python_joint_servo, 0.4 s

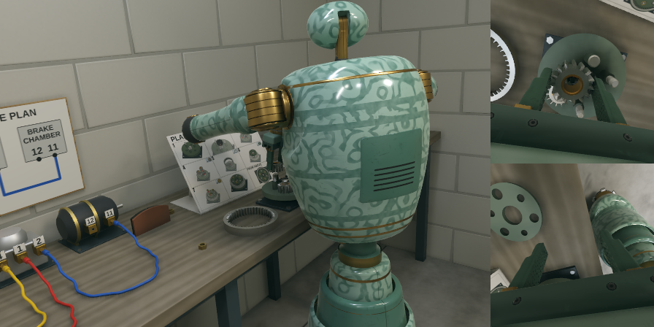R joints 86 52 -81 133 -135 116 106, 363 -193 150, 0 0 -100, -90 -43 0, 72. L joints 82 31 -83 137 120 -135 2, 343 113 142, 18 9 -98, 49 -87 1, 54. Torso joints 304. Base. Camera -945 634 557, 91 -29 -28, -33 -94 -9
right.servo_j([1.498, 0.911, -1.417, 2.319, -2.358, 2.021, 1.848])
right.gripper.move(0.072)
left.servo_j([1.429, 0.547, -1.444, 2.385, 2.100, -2.358, 0.027])
left.gripper.move(0.054)
torso.move(0.304)
base.move(0.000, 0.000, 0.000)

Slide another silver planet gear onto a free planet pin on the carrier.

right.servo_j([1.499, 0.910, -1.417, 2.320, -2.357, 2.022, 1.849])
left.servo_j([1.381, 0.507, -1.395, 2.261, 2.076, -2.389, -0.037])
left.gripper.move(0.044)
